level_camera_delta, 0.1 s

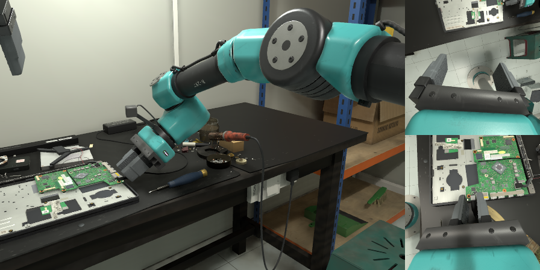R -171 321 729, -72 59 -36, -54 -16 82, 20. L -264 42 396, -7 89 45, 97 -4 23, 94. Camera 358, 0 31 95, 100 1 0

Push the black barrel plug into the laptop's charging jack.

R510478497499503500500 L500500500
